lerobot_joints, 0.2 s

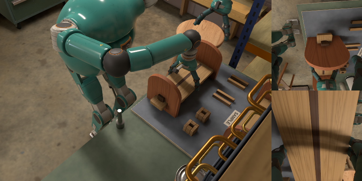R joints 127 32 -82 85 106 -82 -103, 483 79 929, -1 9 -100, -100 -4 0, 122, tips 0 -70 146, 12 69 147, -12 69 147. L joints 139 99 -92 107 -53 89 35, 442 288 1061, 2 -31 -95, 100 -7 4, 126, tips 0 82 141, 12 -81 143, -12 -81 143. Torso joints 390. Base. Camera 881 -626 1767, -45 46 -76, 70 71 2
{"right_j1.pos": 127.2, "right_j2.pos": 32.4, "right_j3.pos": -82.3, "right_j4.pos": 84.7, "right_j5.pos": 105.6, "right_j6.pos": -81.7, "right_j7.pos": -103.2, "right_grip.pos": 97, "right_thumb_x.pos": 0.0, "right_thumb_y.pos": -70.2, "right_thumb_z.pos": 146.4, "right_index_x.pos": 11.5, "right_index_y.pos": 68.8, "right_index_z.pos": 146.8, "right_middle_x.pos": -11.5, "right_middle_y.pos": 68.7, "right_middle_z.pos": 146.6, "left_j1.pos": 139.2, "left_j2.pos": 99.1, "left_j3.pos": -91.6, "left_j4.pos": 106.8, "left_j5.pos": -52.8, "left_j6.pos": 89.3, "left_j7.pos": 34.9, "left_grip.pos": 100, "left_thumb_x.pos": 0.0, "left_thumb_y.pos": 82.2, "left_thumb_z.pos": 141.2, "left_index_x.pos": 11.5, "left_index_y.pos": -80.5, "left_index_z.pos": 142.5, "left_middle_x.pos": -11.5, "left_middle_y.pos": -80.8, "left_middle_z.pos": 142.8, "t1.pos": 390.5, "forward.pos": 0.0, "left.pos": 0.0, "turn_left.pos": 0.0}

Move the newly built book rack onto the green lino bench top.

{"right_j1.pos": 129.6, "right_j2.pos": 33.8, "right_j3.pos": -81.6, "right_j4.pos": 83.9, "right_j5.pos": 108.0, "right_j6.pos": -83.6, "right_j7.pos": -104.6, "right_grip.pos": 85, "right_thumb_x.pos": 0.0, "right_thumb_y.pos": -33.9, "right_thumb_z.pos": 150.6, "right_index_x.pos": 11.5, "right_index_y.pos": 38.1, "right_index_z.pos": 150.6, "right_middle_x.pos": -11.5, "right_middle_y.pos": 39.3, "right_middle_z.pos": 150.4, "left_j1.pos": 139.3, "left_j2.pos": 99.1, "left_j3.pos": -91.5, "left_j4.pos": 106.8, "left_j5.pos": -52.8, "left_j6.pos": 89.3, "left_j7.pos": 35.0, "left_grip.pos": 100, "left_thumb_x.pos": 0.0, "left_thumb_y.pos": 82.1, "left_thumb_z.pos": 142.0, "left_index_x.pos": 11.5, "left_index_y.pos": -80.9, "left_index_z.pos": 142.3, "left_middle_x.pos": -11.5, "left_middle_y.pos": -81.2, "left_middle_z.pos": 142.6, "t1.pos": 390.2, "forward.pos": 0.1, "left.pos": -0.2, "turn_left.pos": 0.0}
